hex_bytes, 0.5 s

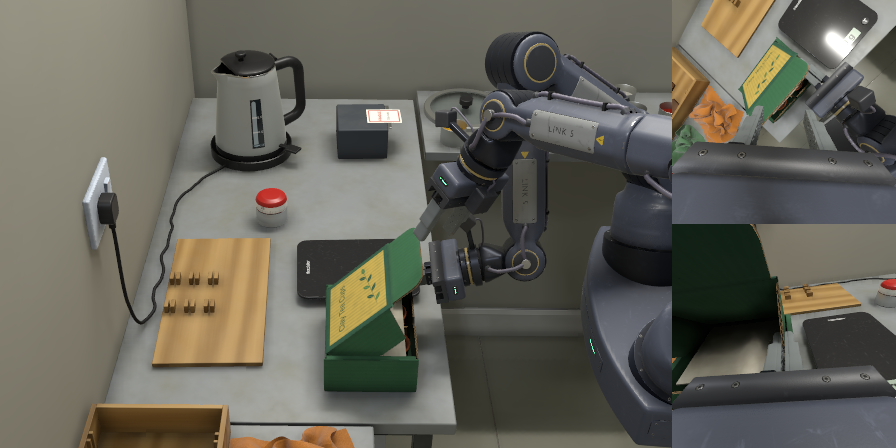R 95 951 1163, -97 24 2, 3 2 100, 2. L 156 788 1086, -38 92 11, 77 25 58, 52. Base. Camera 1046, 0 58 81, 100 -1 0

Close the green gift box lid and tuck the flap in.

800800800800800800FFF9936D58B163B9A1BAF86E800800800
